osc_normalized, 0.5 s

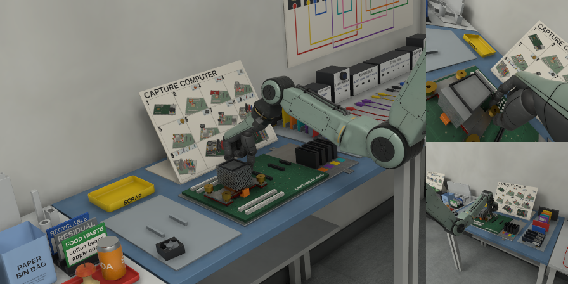R 711 80 855, -1 1 -100, 96 27 -1, 2, tips 8 41 149, 32 70 151, 9 54 83, -14 49 75. Base. Camera -389 1007 1493, 74 -56 -36, -63 -76 -11

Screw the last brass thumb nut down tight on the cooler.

[0.000, 0.000, 0.000, 0.000, 0.000, 0.000, 1.00, 0.031, -0.001, -0.009, -0.036, 0.008, 0.000, 0.000, 0.000, 0.000, 0.000, 0.000, 0.000, 0.000, 0.000, 0.000]
